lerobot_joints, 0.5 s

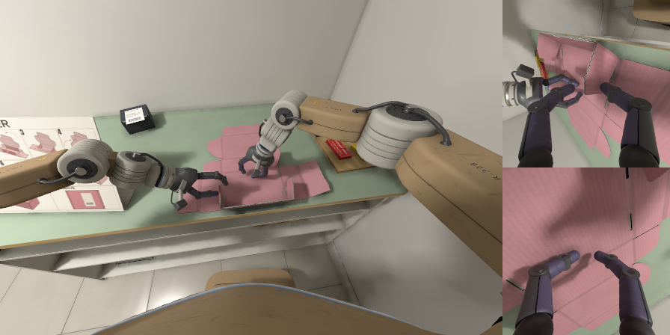R joints 84 1 -93 58 -64 0 75, 480 -6 23, 11 32 -94, 30 89 34, 21, tips 0 -18 144, 0 20 147. L joints 66 49 -79 115 -41 -4 69, 384 90 78, 19 -73 -65, -16 63 -76, 39, tips 0 30 145, 0 -26 146. Torso joints 464. Base. Head -2 51. Camera 98 -1 528, 63 -2 -78, -3 -100 0
{"right_j1.pos": 84.2, "right_j2.pos": 0.8, "right_j3.pos": -93.4, "right_j4.pos": 58.1, "right_j5.pos": -63.7, "right_j6.pos": 0.3, "right_j7.pos": 75.0, "right_grip.pos": 17, "right_thumb_x.pos": 0.0, "right_thumb_y.pos": -18.1, "right_thumb_z.pos": 144.5, "right_index_x.pos": 0.0, "right_index_y.pos": 20.0, "right_index_z.pos": 146.5, "left_j1.pos": 66.2, "left_j2.pos": 49.0, "left_j3.pos": -79.3, "left_j4.pos": 115.0, "left_j5.pos": -40.8, "left_j6.pos": -3.9, "left_j7.pos": 68.6, "left_grip.pos": 31, "left_thumb_x.pos": 0.0, "left_thumb_y.pos": 29.9, "left_thumb_z.pos": 145.3, "left_index_x.pos": 0.0, "left_index_y.pos": -25.7, "left_index_z.pos": 145.7, "t1.pos": 464.3, "forward.pos": 0.0, "left.pos": 0.0, "turn_left.pos": 0.0, "pan.pos": -1.8, "tilt.pos": 50.8}

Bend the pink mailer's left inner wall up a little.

{"right_j1.pos": 82.9, "right_j2.pos": 1.0, "right_j3.pos": -94.0, "right_j4.pos": 57.6, "right_j5.pos": -62.3, "right_j6.pos": 0.0, "right_j7.pos": 74.2, "right_grip.pos": 36, "right_thumb_x.pos": 0.0, "right_thumb_y.pos": -41.1, "right_thumb_z.pos": 150.5, "right_index_x.pos": 0.0, "right_index_y.pos": 20.3, "right_index_z.pos": 146.6, "left_j1.pos": 66.0, "left_j2.pos": 58.2, "left_j3.pos": -77.7, "left_j4.pos": 121.3, "left_j5.pos": -43.9, "left_j6.pos": -12.2, "left_j7.pos": 78.8, "left_grip.pos": 37, "left_thumb_x.pos": 0.0, "left_thumb_y.pos": 31.9, "left_thumb_z.pos": 146.3, "left_index_x.pos": 0.0, "left_index_y.pos": -30.7, "left_index_z.pos": 146.7, "t1.pos": 463.7, "forward.pos": 0.0, "left.pos": 0.1, "turn_left.pos": 0.0, "pan.pos": -1.8, "tilt.pos": 50.8}
